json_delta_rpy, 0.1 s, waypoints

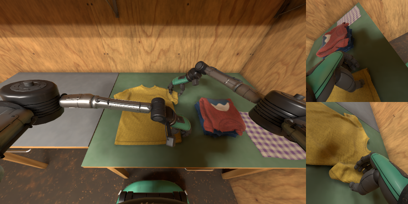R 640 -148 833, -1 1 -100, 36 93 1, 39, tips 15 20 124, 21 74 126, 4 74 126, -13 74 121, -27 76 109. L 350 -122 831, -1 0 -100, -16 99 1, 35, tips 15 -22 125, 21 -72 125, 4 -72 125, -12 -73 121, -28 -74 110. Base. Head 0 40. Camera 139 0 1293, 68 0 -74, 0 -100 0

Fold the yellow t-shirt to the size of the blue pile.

{"right": {"position": {"x": 0.1, "y": -0.7, "z": -5.9}, "thumb": {"thumb_x": 0.1, "thumb_y": 0.3, "thumb_z": 0.0}, "index": {"index_x": 0.0, "index_y": -0.4, "index_z": 0.0}, "middle": {"middle_x": 0.0, "middle_y": -0.4, "middle_z": 0.0}, "ring": {"ring_x": 0.0, "ring_y": -0.4, "ring_z": 0.0}, "little": {"little_x": 0.1, "little_y": -0.3, "little_z": 0.0}}, "left": {"position": {"x": 0.3, "y": 2.0, "z": -7.3}, "grip": 0.36, "thumb": {"thumb_x": 0.1, "thumb_y": 0.2, "thumb_z": 0.0}, "index": {"index_x": 0.0, "index_y": -0.1, "index_z": 0.0}, "middle": {"middle_x": 0.0, "middle_y": -0.1, "middle_z": 0.0}, "ring": {"ring_x": 0.0, "ring_y": -0.1, "ring_z": 0.0}, "little": {"little_x": 0.0, "little_y": -0.2, "little_z": 0.0}}, "base": {"forward": 0.4, "left": -0.3, "turn_left": 0.0}, "head": {"pan": 0.9, "tilt": 0.1}}
